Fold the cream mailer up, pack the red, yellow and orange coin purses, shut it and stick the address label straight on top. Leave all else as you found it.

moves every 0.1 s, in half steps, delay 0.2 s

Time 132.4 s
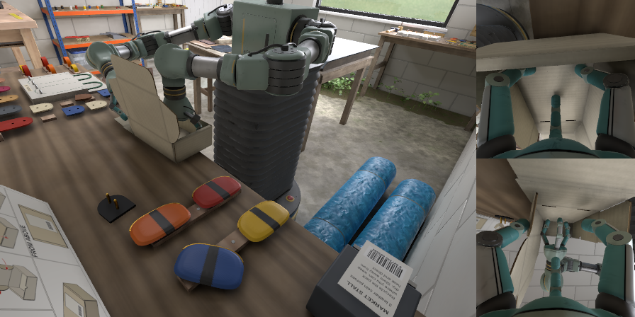C536 R424595444563553443577458548091t500445647i546527647m454526647e408570544 L459609415500600501472501404070t500542647i538478647m463479647e526545393

R533490489530522480500t500502500 Lm503497500
R533490485530524480500
R536492479528524480500 Li489504500
R536492473529522482500t500502499 Lm503498500
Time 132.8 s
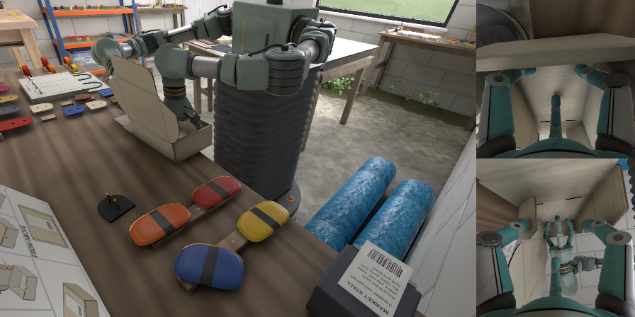C536 R429594443562555444577444530091t500445647i546527647m454526647e407569544 L459609415500600501472501404070t500542647i538478647m463479647e526545393

R536492467525520484500
R533494457519514488500t500502500
R526496450511510491500 Li488504500
R514498445
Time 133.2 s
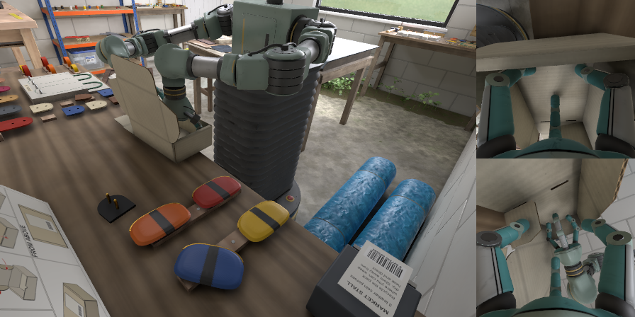C536 R435592438560558445573432509091t500446646i546527647m454526647e408568538 L459609415500600501472501404069t500543647i538478647m464478647e526545393

R504498452502502498500t500502500
R499498468 Lm501500500
R496498498t500501500
R489496541502502500500
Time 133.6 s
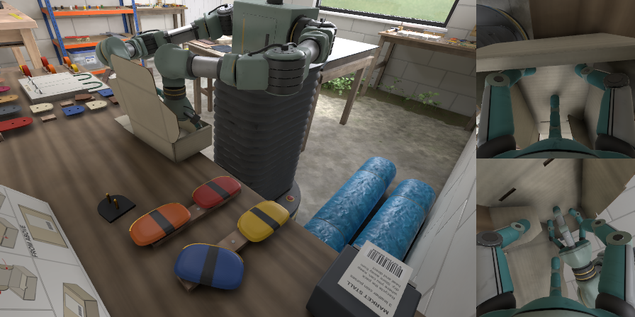C536 R438592429561558446571430504090t500448646i546527647m454526647e409567530 L459609415500600501471501404069t500543647i538478647m464478646e526545393

R480492574504504496500 Li488505500
R467484589509508491500t500499500 Li487505500m501501501
R469476591513512487500t500498500 Lt500502501
R485470593517516485500 Lm500501501
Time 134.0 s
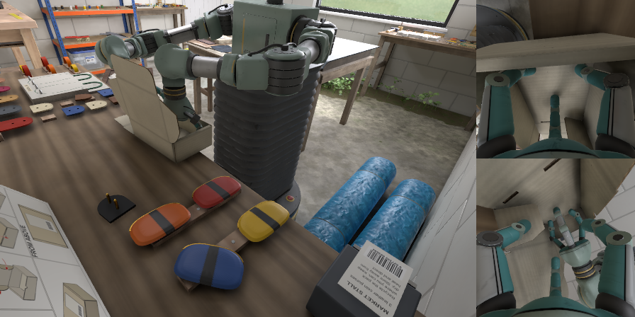C536 R436591437560558446570429501089t500448646i546527647m454526647e407567540 L459609415500600501471501404069t500543647i538478647m464478646e526545393

R510470596519518482500 Lm500501500
R532476596521520482500 Li487505499
R547486585521520482500 Lm500502500
R555502562519516482500
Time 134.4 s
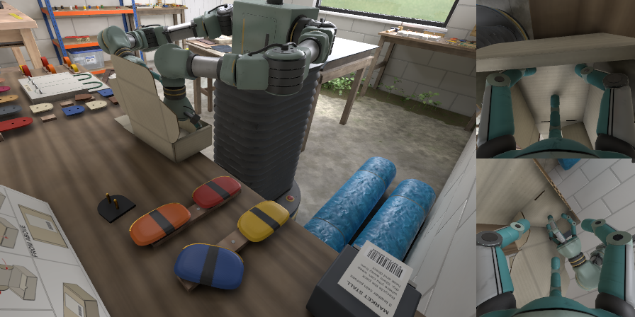C536 R434586454560558445563423487090t500447646i546527647m454526647e406564557 L459609415500600501471501404069t500543647i537478647m464478647e526545393

R553516530513512487500 Lm499502500
R542528495 Lt500501500
R521528466504502498500 Li495501500
R496520450 Li498500501m499503501
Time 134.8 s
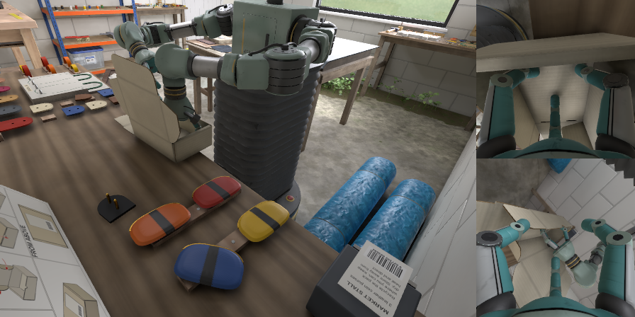C536 R443587464560558445553420473090t500447646i546527647m454526647e407566565 L459609415499600500471500404064t500543647i530482646m464478646e526545393

R477510442 Li500500501
R475504436 Li501499501
R489502433500500500500 Li503498501m498503501
R507500431 Li504498502m498504501
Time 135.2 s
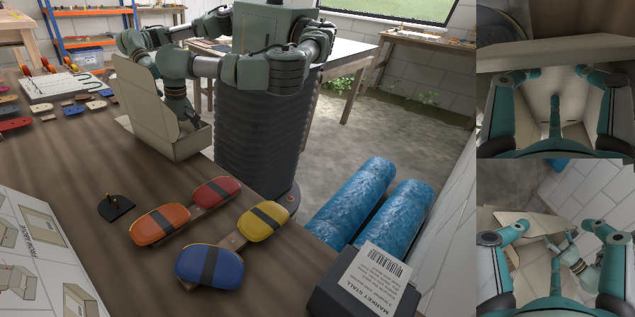C536 R441591455560559446553420472090t500447646i546527647m454526647e406567556 L459609415499600500471500404063t500543646i529482646m464478646e527545393

R523500440 Lt500501501i505497502
R539498455 Li507497502m497504501
R550498474 L504522498i508496502
R556498494 L510518499i509496503
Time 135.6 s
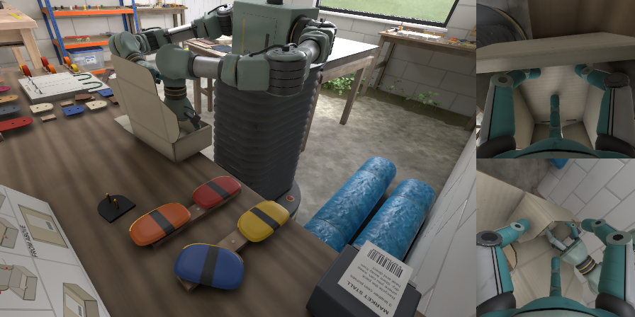C536 R444591444560559446553420472091t500446646i546527647m454526647e407568545 L459609415498600500471500404063t500542647i530481645m464479646e527545393

R550500504 L516516503i510495503m497503501
R535500505 L523516508502506498500i511495503
R504498504 L525516512502508498500i513494503
R464496503500502500500 L525516514502508498500i514493502m499500501
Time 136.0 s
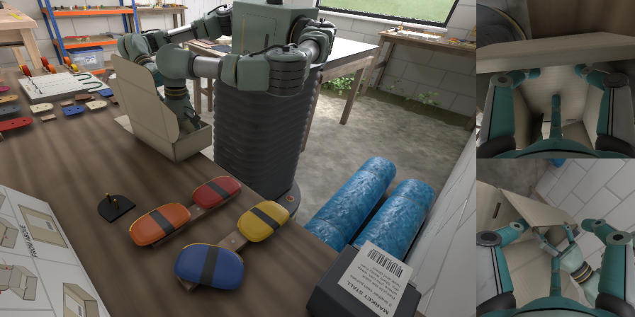C536 R452591444560559446553420472091t500446646i546527647m454526647e407569544 L459609415498600500471500404064t500543647i530482646m463481647e528545392

R431492509500506500500t500501501 L521518512502508498500i514493502
R416488527500514500500 L512522505
R427486538500516500500t500501500 L506524500t500499500i512493502
R458488529500512500500
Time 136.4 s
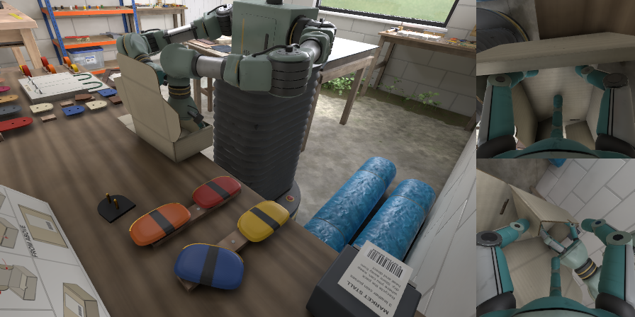C536 R443590445558559443552420470091t500446647i546527647m454526647e407568548 L462609417498600501466500406069t500544647i536480646m460484647e529545392

Lt500498499i511495502m502497500
Rt500499500 Lm502496500
hold
Lt500498500i501500501m505497500
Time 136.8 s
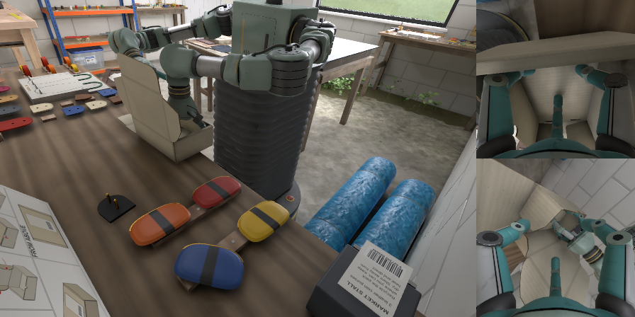C536 R437589449555558440550420468090t500447647i546527647m454526647e406567553 L462609417499600501466501406071t500542646i540476646m461483646e528545392

R499498510500502502500m501500500 Lt500495500i493505500m510500499
R490498551496508506500t500504500i495497500m505497500 Lt500491499i486509499m515504498
R479502594493514513500i497498500m504498500 Lt500488498i483511497m516506496
R478508622491520515500t500505500i496498500 Lt500490498i484510498m508504498
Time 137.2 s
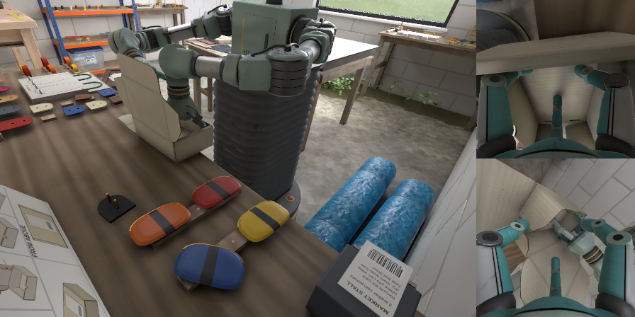C536 R436589451553559439551420467089t500447647i545526647m455526647e406566556 L462609416500600501466500406067t500541646i540475646m469483646e528545392

R482516628491522517500i496498500m504498500 Lt500496499i489508499m500499500
R493534621493522517500t500507499i490494499m510494499 Lt500499501i499502501m494496502
R503554610493520517500t500501500i500500499m499500500 Lt500501501i503499502m493496502
R511578589493514511500t500499500i503501500m497502500 Lt500502501i504498502m492496502
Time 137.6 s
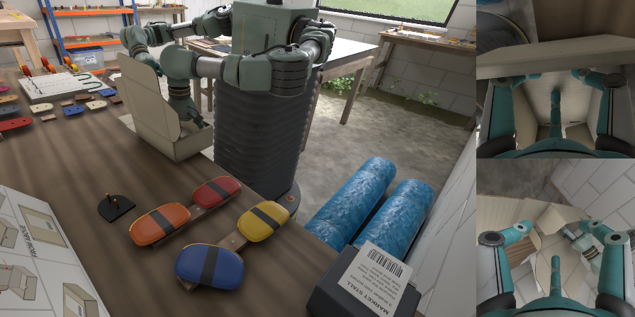C536 R432591471541560431554423465079t500452647i541524647m459524647e411563584 L462609416499600499466499406049t500537644i528483644m476486644e528545392

R513600569492508505500 Lt500502501i505497502m493496502
R512616545494502500500 Li506496502m493496502
R506622526 Lt500503502i506496503m493496502
R501622508498500500500 Li507496503m493496502
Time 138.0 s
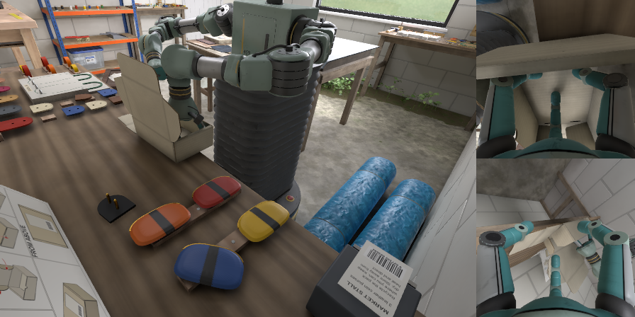C536 R433606486531558425555425464080t500452647i542524647m459524647e419562600 L462609416498600500466499406052t500538645i528484644m472484644e529545392

R494612494
R480580477
R467542464 Li507495502
R463504457
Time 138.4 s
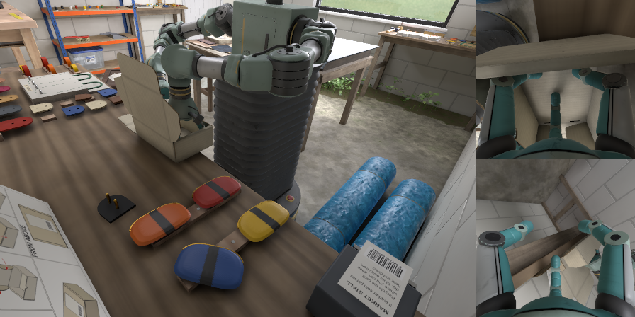C536 R432629487531557424555424465081t500452647i542524647m458524647e421572598 L462609416498600500466499406054t500538645i528484644m470483645e529545392

R467476460
R480444473 Lt500504501
R493420485
R503406486496500504500 Lm494497501
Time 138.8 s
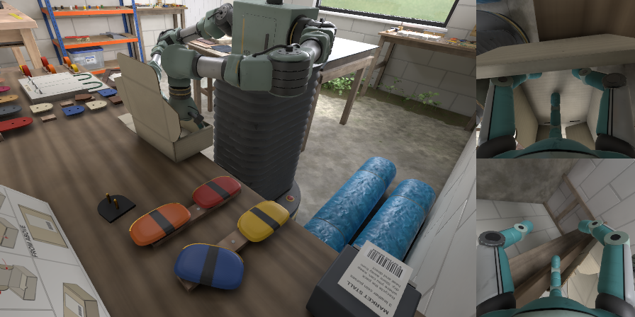C536 R427628481531557424555424465081t500452647i542524647m458524647e418574592 L462609416498600500466499406055t500538645i530483644m470482645e529545392

R510404477493500509500
R520410468485496517500
R529418460482494523500
R535432455478490530500
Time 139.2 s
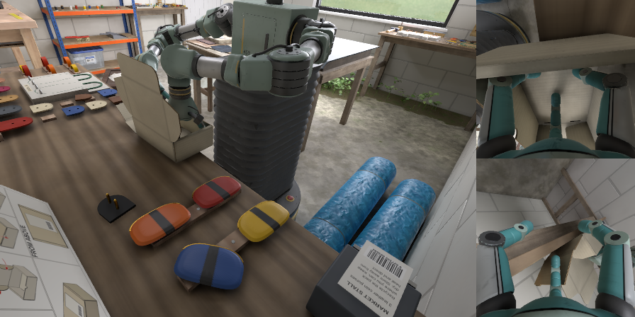C536 R427612478529556423557425467080t500452647i542524647m458524647e416569592 L462609416499600500466499406058t500538645i531483644m468482645e529545392

R536442451476488532500
R538454445472486532500 Li504497502
R543466440472488530500m497507501e493530456
R551482438474494524500m497507501e498546452
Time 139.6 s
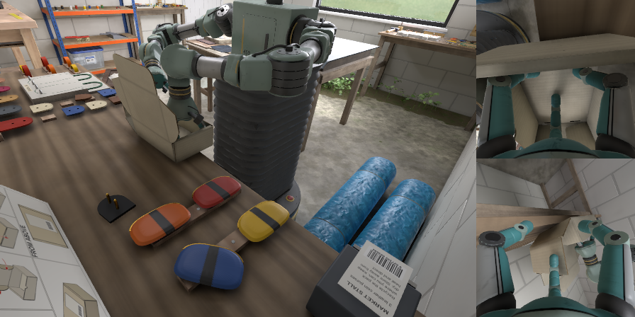C536 R432600470524550417572433480078t500452647i542524647m460519646e414570588 L462609416499600500466500406060t500539645i532482644m467481645e529545392

R553492440477498518500m498506501
R546496444479500516500
R534494451485498517500
R519492462500496520500m501501500
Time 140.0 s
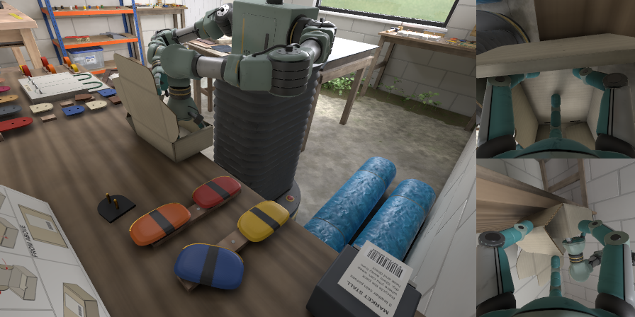C536 R441597458521539410582443494083t500451647i542524647m456526647e415579579 L462609416499600500466500406060t500539645i532482644m467481645e529545392

R508494473516494521500t500504499i496498499m503497499
R502494480530492522500t500507499i492496499m508493499
R503494484538492521500m507493499e460444429
R505492486542494519500t500506500i493496499m508494499e462436419
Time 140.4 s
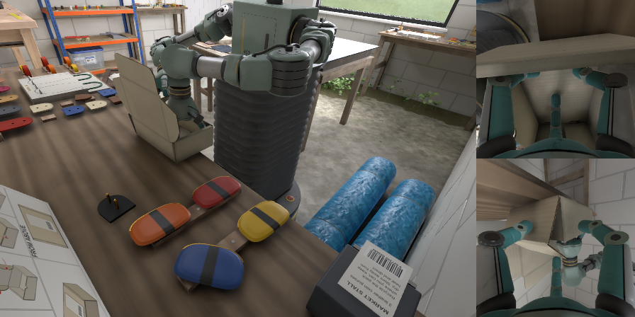C536 R443596453518546413588454494078t500453646i539522646m458526647e413579570 L462609416499600500466500406060t500539645i532482644m467481645e528545392

R505494488544494519500t500507500i494496499m507496499e465434414
R505494488543494517500t500505500i497498500m504497500e473434410
R505496488543494517500m503498500
R503496488543496517500t500501500i501501501m501499500
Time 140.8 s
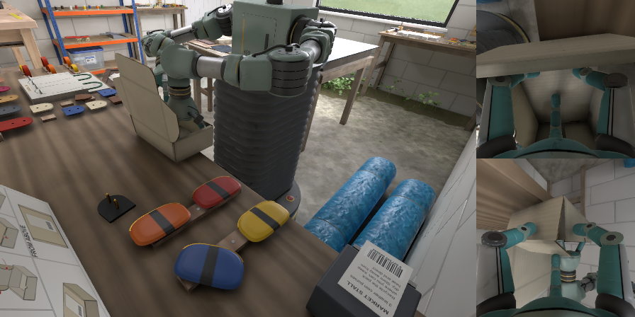C536 R444596451515568428593467488063t500460646i532518645m464521646e407568556 L462609416499600500466500406060t500539645i532482644m467481645e528545392

R501500490543496517500t500502500i500500501m502499500
R499502492543496515500t500494501i508505501m496502501
R502504494545496514500t500492500m495502500
R500504494545496513500t500496500i505503500m497501500
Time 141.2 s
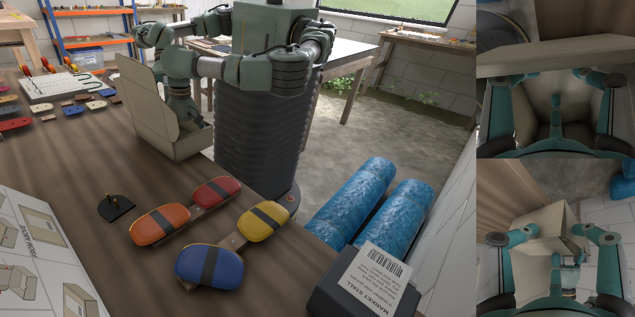C536 R444596450510584446596478484062t500461646i532519646m465521646e405556540 L462609416499600500466500406060t500539645i532482644m467481645e528545392

R500506494545496513500t500495500i505503500m494502500
R498506496537496507500m495502501
Rm495502501
Rm497501501
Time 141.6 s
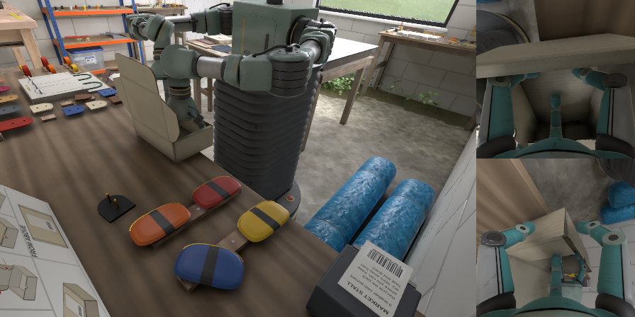C536 R444597450504596471598491482077t500454647i540523647m460524646e407546525 L462609416499600500466500406060t500539645i532482644m467481645e528545392

hold
R500498500m499500500 L500498500500500500500
hold
Rm500499500
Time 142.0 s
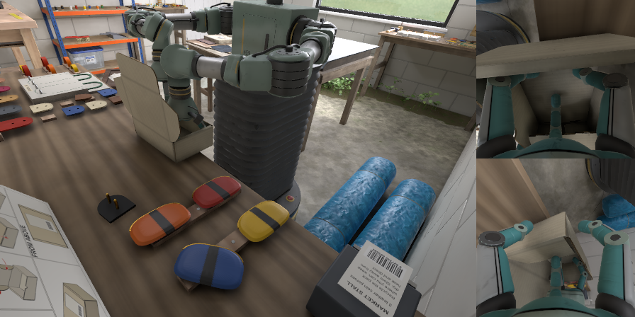C536 R444598450503597477598492483082t500452647i542524647m456525647e407545524 L462609416499600500466500406060t500539645i532482644m466481645e528545392

Rm501499500 Lm499499501
hold
Rm502498500
R500502502508498501500m503498500 L506508504
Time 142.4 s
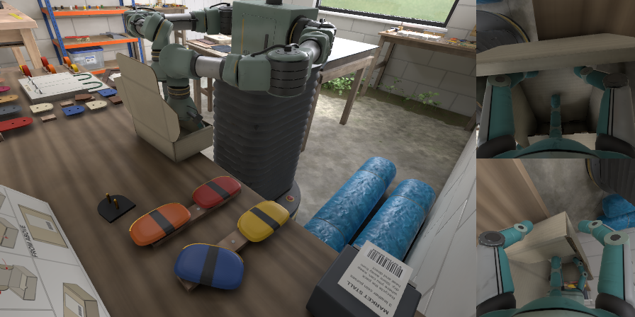C536 R443598450504597477598492483082t500452647i542524647m456525647e407545524 L462609416499600500466500406064t500541646i533480645m465480646e528544392

R496508504520494502500 L510520503502502500500t500501500i504498501m499499500
R492514505530492504500m504498500 L512526503i505498502m498499501
R490518505535490505500m505498500 L510526503i506497502m498498501
R486520503531482508500m506497500 Lt500500501i507496503m499497501
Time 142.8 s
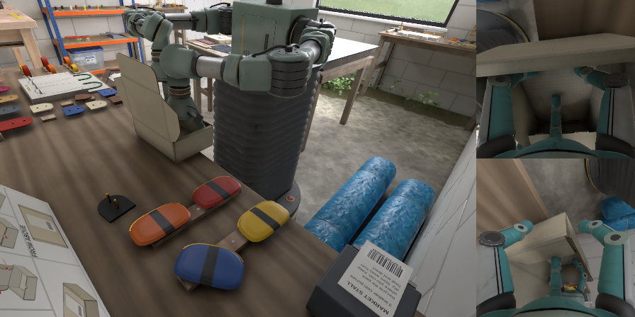C536 R443598450503599486599495485083t500452647i542524647m454525647e409543520 L462609416498600500466500406065t500542646i533481645m464481646e529545392

R482520503523472508500m507497500 Li508495503m499496501
R480520502517462511500m507498499 Li509495503
R478520502513458509500m507498499 Li509494503m498495501
R480520500511456509500 Li510494504
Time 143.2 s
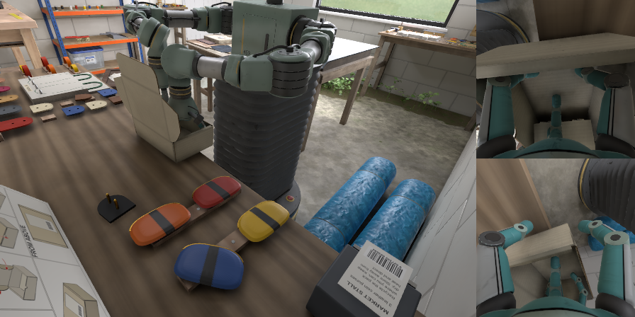C536 R440602451500600500600500496082t500452647i542524647m456524647e411539514 L462609416498600500466499406064t500542646i533481645m464481646e529545392

R480520498511456507500m506499500 Li511494504m498495502
R486516497508466505500 Li512493504m498495502
R492510499504480504500m503500501 Li513493504m498495502
Li514492504
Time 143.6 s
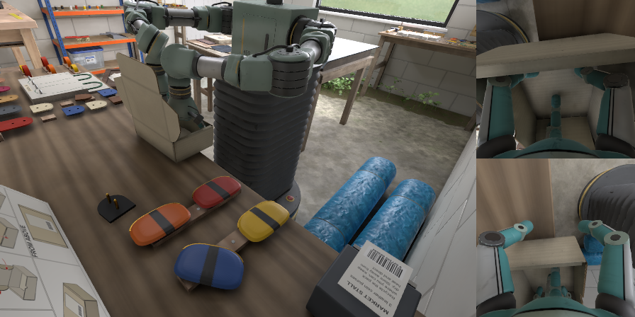C536 R436605451494600506597505524079t500452647i542524647m460523646e413537511 L462609416498600500466499406065t500542647i533481645m464480646e529545392

Rm502500501
Li516491504
Rm502500501 Li516490503
R493500509t500497500i503501500m499501501 L510528501i517490503
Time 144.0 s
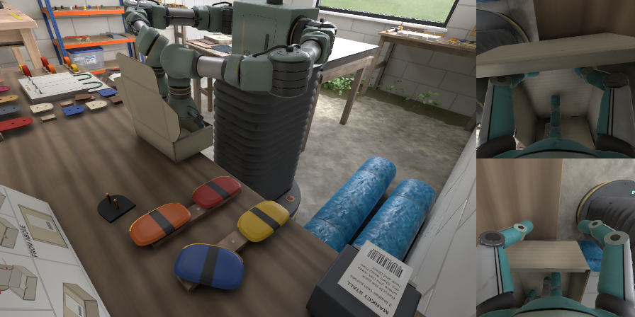C536 R436606451492600506595505529080t500452647i542524647m459524646e413536511 L462609416498600501466500406066t500542647i533481646m463477647e529545392

R479496520t500499500i501500500m501500500 L512530499i518489503
R468494533498502502500t500495500i504503500m497502500 L514530497i519489502m500499500
R463492537496502502500t500498500i502501500m502499500 L514532495i520489503
R461492541496502502500t500494500i506503500m504497500 L515534493i521489503m501500500
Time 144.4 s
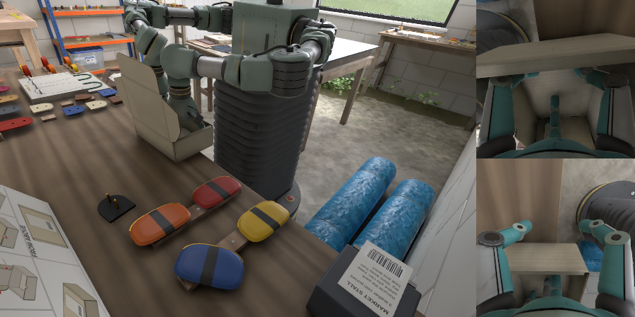C536 R432605454492600506595506529095t500449647i544525647m445533646e412536514 L462609416498600501465500406067t500541647i532480646m462476647e529545392

R461490541496502502500m512493501 L515534491t500502501i522489503m501501500
R468490533496502506500m521488503 L515536493502500500500i524489503m502503500
R481488518493500511500i501501500m531483504 Li526490502m503504500
R500486502491494517500m538479505 L514534499t500503501i527490502m503504500
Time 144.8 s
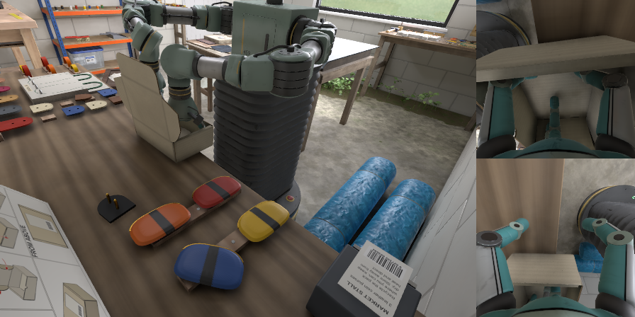C536 R428605459491600504595508529115t500444647i549527647m426542641e408535521 L462609415498600501465500406067t500541647i530477646m461475647e529545391

R515484491490490525500m542477503 L510532503t500503501i528490502
R519480488490484531500m542477501 L508528505t500504501i529490502
R515478489491480533500m538480498 L505526508i530491501m501502499
R508476493493476533500m535482496 Li527493501
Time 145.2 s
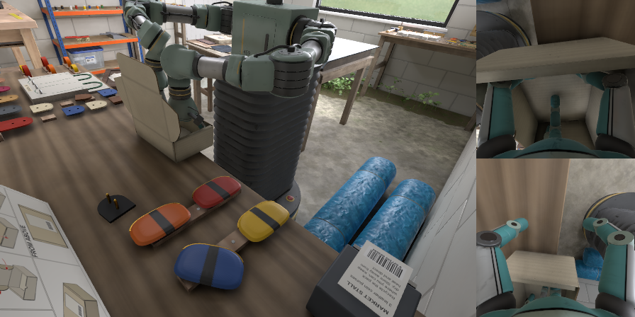C536 R430603457475597497590525536101t500444647i549528647m444531646e410532519 L462609415499600501466500406069t500542647i537476646m464478647e529545391

R502474496493474533500m534483495 Li523494501
R498474496496474530500m532484494 Li517496501
R498474494500472526500m532484494 Lt500502500i511498501m499501501
R495474492506470520500 Li504500501
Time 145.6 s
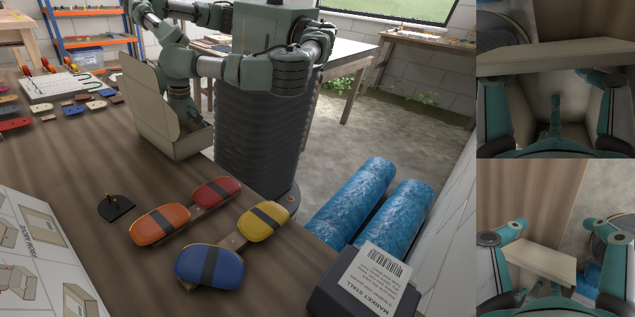C536 R431600455459591489578541547098t500444647i549528647m449529647e413526514 L462608416499600501466501406079t500543647i552473647m464479646e528544392

R495476490511466515500m530485494 Li499504501
R495476488515464513500 Li495505501
R495476488515464513500m529487494 Li491507501
R495478488517464509500 Li488509501m499499502
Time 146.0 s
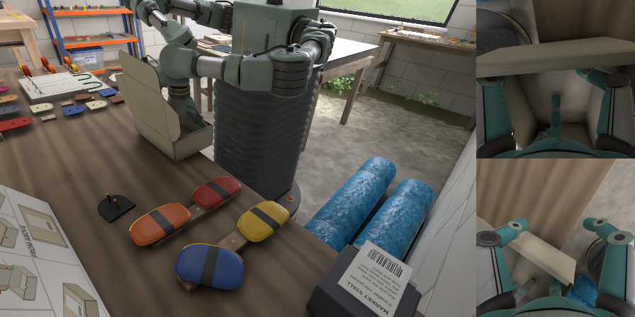C536 R431597452452586485562545564095t500444647i549528647m452525647e416521510 L462608416499600502466502406082t500544646i554470647m464480646e529545392

R495482488517464507500m528490494 Li485510500
R495486486518462505500m527492495 Lt500499501i483512500
R495488486520462502500m525494496 Li483512500m500497502
R495490488522468496500m524495496 Li482512500
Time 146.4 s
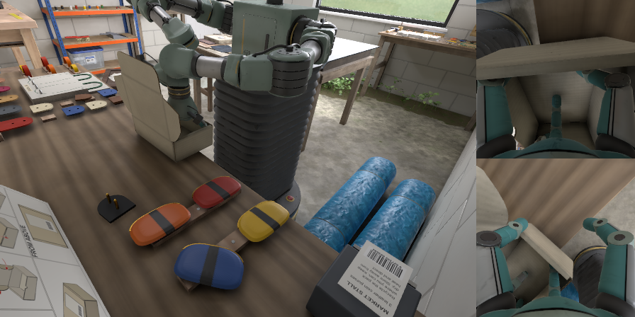C536 R431595449451585483543540581092t500444647i549528647m455521646e418517508 L462609416499600502466501406078t500544647i548473647m463481646e528545392

R495496492521478488500m523497496 Lt500498500i482511499
R496498496517488487500m521499497 L504528502500502502500i484510498m501496501
R496498500m518501497 Lt500498500i487508498
R496496502504498496500m516503498 L504526502m502496500
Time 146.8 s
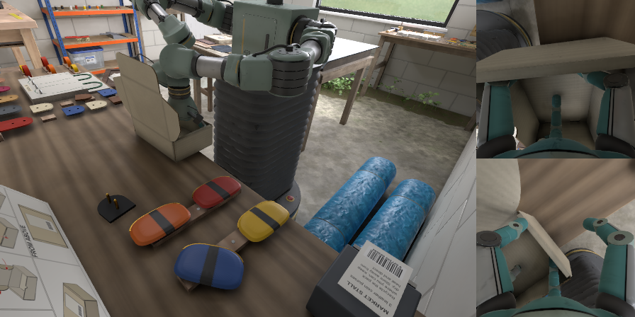C536 R431595447457589487531528591090t500444647i549528647m458519646e419516508 L462609416499600501466501406069t500543647i536480646m462480647e528545392

Rm515505498 Li495503500
Rm513506498 Li499501501
Rm512508498 Li502499502
Rm511509499 Li503498502
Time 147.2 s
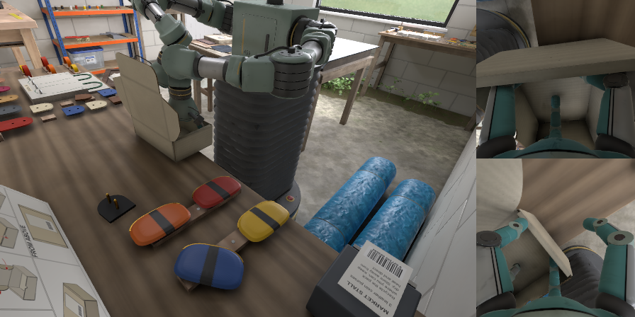C536 R431595447458590488530526592090t500444647i549528647m458521646e418516508 L462609416497600501466500406062t500542646i528485645m462478647e529545391

R496496506500502498500m510510499 Li505497502m503499501
R495496508496504494500m509511499 Li507496503
R495500510495504492500m508512499 Lt500501501i509494503
R497502510m507512499 Li510493503
R501506510504500494500m506512499 Li512492503m503500500
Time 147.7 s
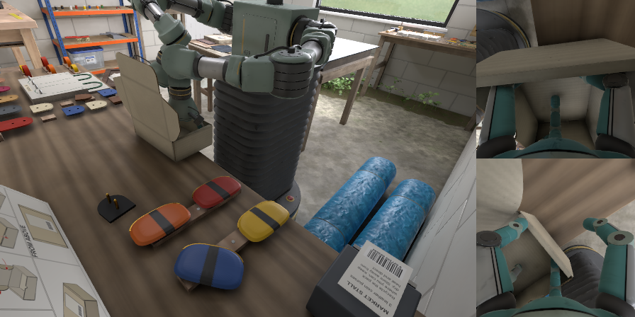C536 R430595447460591487533528590092t500444647i549528647m456524647e417517510 L462609416497600501466500406062t500541646i528484645m463477647e529545391

R503510508507500491500m506512499 Lt500502501i513491503
R503514510509502489500m505513499 Li515490503m503501500
R505518510507502489500m504513499 Lt500503501i517489503
R505524510507502489500m503511499 Li518488503m503502500
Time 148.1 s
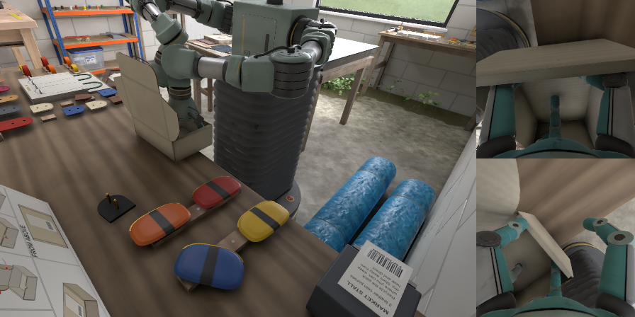C536 R431596447464592488535525590094t500442646i549528647m456527646e417518510 L462609416497600501466499406062t500541646i529484645m463477647e529545391

R507530509509502489500m502509500 Li518488503
R505530510t500505501 Lt500502501i517488503
Rt500506501m500509499 Li517488503m502501500
R503528508t500508502 Lm501501500
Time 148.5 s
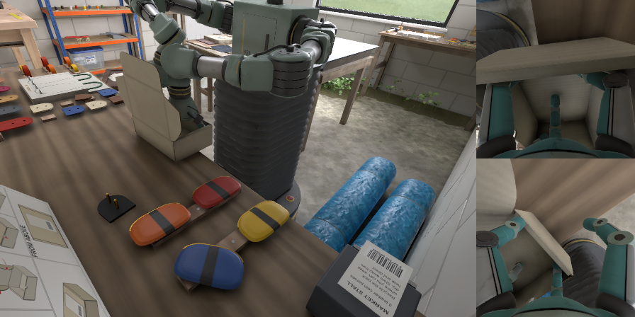C536 R431597448467594489538524589098t500439646i549528647m457530647e416520511 L462609416498600500466500406067t500543647i535480645m465479647e528545392

Rt500509502m498508499 Li515489502
Rt500510502 Lm500501500
Rt500511502m497507499 Lt500501500i512491502
R502514506510500495500t500512501m496507499 Lm499500500
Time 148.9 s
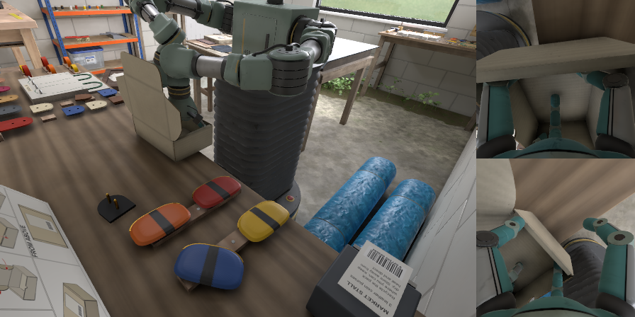C536 R431597448467594488538525589098t500439646i549528647m456531647e416520511 L462609416499600500465500406070t500543647i540477646m465479647e528545392

R500490504506500498500t500512501 Li509494503
R500458502502498496500t500513501m495506499 L506514502502494502500i507495503m498500500
R502426502499494488500t500512501 L502496506502484502500i505496503
R502404502494490480500t500503500i495497500m502493500 L495484510500472506500i503497502
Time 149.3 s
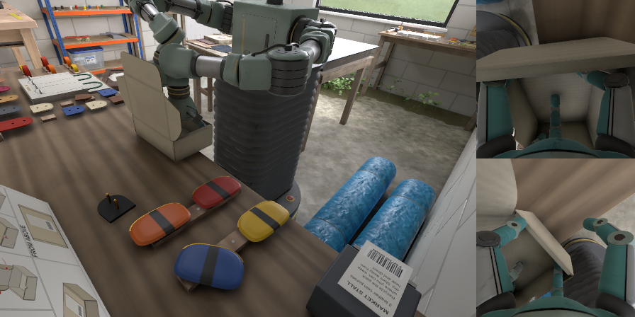C536 R431595448467594488538525589096t500447647i549528647m452535646e416519512 L462609416500600501466500406073t500543647i543474647m465479647e528544392

R494402504492484473500t500509498i482490498m517482499 L485480513497464512500i500498501
R487408509489480467500t500513497i476486496m524479497 L477480516493462517500t500499500i496501500
R479414510489478463500t500497499i501501500m499497500 L471486516489462517500i492506499
R477416510489478463500t500496501i504503501m497500501 L465490517489462517500i492506498
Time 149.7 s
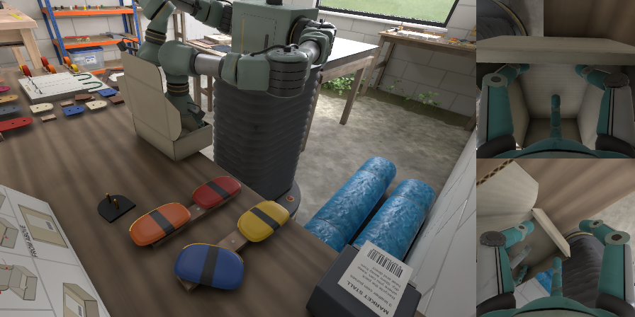C536 R430577448486597480532523592059t500461645i531518645m468519645e413513523 L458606418494600498488497401075t500543647i544473649m464479647e527545392

R477418508489476463500t500493502i510506502m491504502 L465494517487460517500i494505498
R477418508489476463500t500501500i501501500m500500501 L467494515489462517500
R477420508489476463500t500502500m501500500 L469496510489466517500
R483434507490482469500i499499500 L468496503493474513500
